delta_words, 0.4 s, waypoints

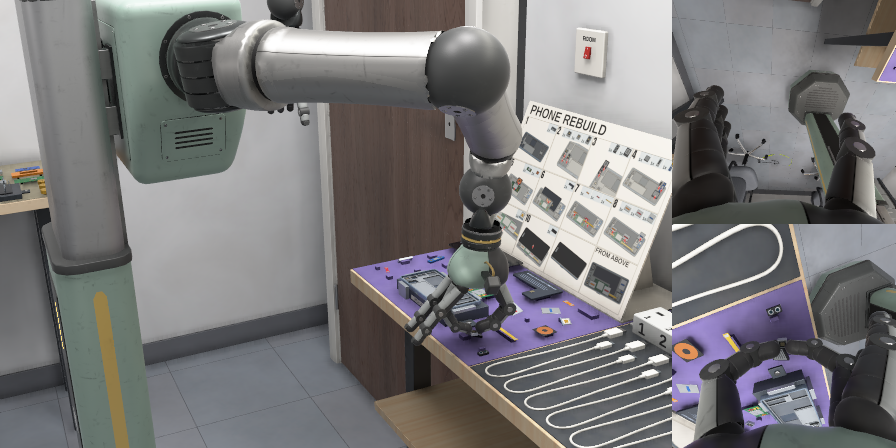R 187 610 1167, -7 100 -1, -99 -7 -15, 5, tips 0 -13 129, 23 94 136, 0 9 131, -23 94 136. L -112 377 1775, 0 100 0, 40 0 -92, 126, tips 0 76 145, 23 -74 147, 0 -74 147, -23 -74 147. Base. Camera 632, -2 34 94, 100 4 0

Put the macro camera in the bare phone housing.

R left 14 up 17 away 42 ccw 3 close 5t500502499i500496502m500498498r500502498 L right 0 B500500500
